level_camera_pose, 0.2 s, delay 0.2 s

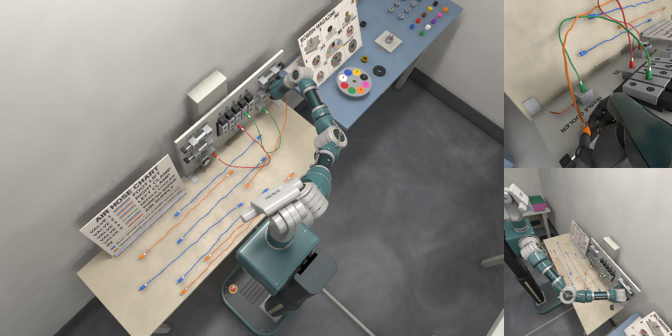R 171 1515 1044, -22 67 71, -58 49 -65, 4, tips 21 33 106, 18 58 108, 6 45 63, -10 43 56, -22 42 51. Base. Camera 1702, 4 92 39, 100 -4 0
R543879511478567571442549435004t500500500i500500500m500500500r500500500l500500500 B500500500

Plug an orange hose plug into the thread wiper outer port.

R545877508478567571441549436011t497496500i499506500m500498507r500499505l501498505 B500500499
